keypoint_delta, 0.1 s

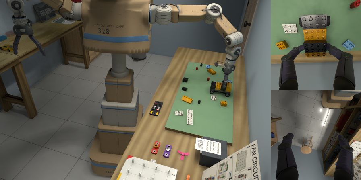R -526 489 1039, 0 100 0, 99 0 -12, 126, tips 0 -74 146, 0 74 147. L 579 803 1241, 0 100 -1, 36 1 93, 56, tips 0 35 145, 0 -37 146. Base. Camera 892, 0 57 82, 100 0 0

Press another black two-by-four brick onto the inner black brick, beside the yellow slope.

R501500500 L499509499494500487505500514t500467489i500548481 B500500500
